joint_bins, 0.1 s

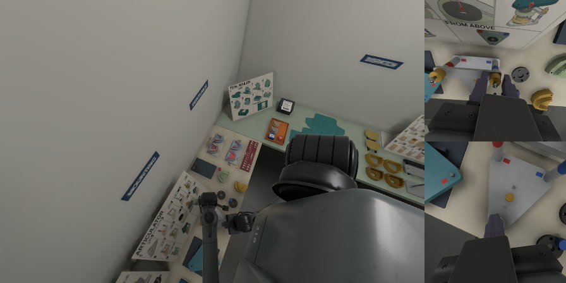R joints -30 22 -53 91 22 -30 2, 108 -62 42, 34 23 -91, 57 -82 0, 0. L joints 2 -5 -62 75 0 -80 57, 233 -120 112, 0 -1 -100, -8 -100 1, 31. Torso joints 744. Base. Camera 188 -59 1019, 21 -43 -88, -90 -43 0

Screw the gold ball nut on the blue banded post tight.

128 128 128 128 128 128 128 1 128 128 128 128 128 128 128 0 128 128 128 128
